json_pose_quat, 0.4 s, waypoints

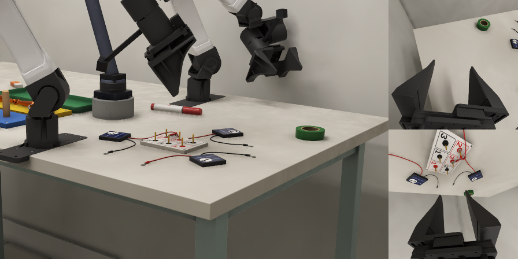R 266 -150 117, 46 36 -81, -58 81 3, 50. L 301 336 107, 72 -41 -56, -53 -84 -8, 75. Camera 953 -1208 333, -50 83 -23, 85 52 2
{"right": {"position": [0.266, -0.150, 0.117], "rotation": [0.290, -0.284, 0.907, 0.109], "gripper": 0.050}, "left": {"position": [0.301, 0.336, 0.107], "rotation": [0.096, 0.842, -0.265, 0.459], "gripper": 0.075}}

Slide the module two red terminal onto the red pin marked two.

{"right": {"position": [0.267, -0.164, 0.118], "rotation": [0.301, -0.290, 0.902, 0.108]}}
